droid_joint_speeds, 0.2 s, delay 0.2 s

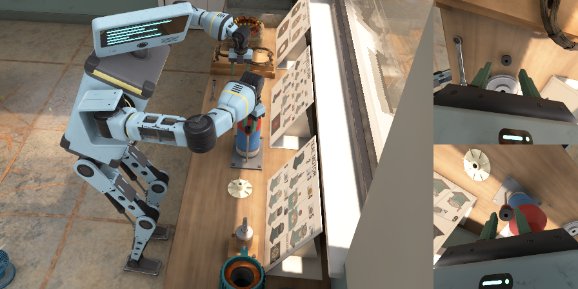R joints 123 18 -90 86 -82 92 -162, 522 -52 206, -1 1 -100, -77 64 1, 36. L joints 99 80 -83 101 -95 82 113, 438 495 81, 0 0 -100, 100 3 0, 59. Torso joints 421. Base. Camera 581 -1389 1360, -10 72 -68, 99 13 0

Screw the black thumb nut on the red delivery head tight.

[0.04, 0.01, -0.05, 0.03, 0.02, -0.05, 2.20, 1.00, 0.00, 0.00, 0.00, 0.00, 0.00, 0.00, 0.00, 0.47, 0.000, 0.000, 0.000, 0.00]
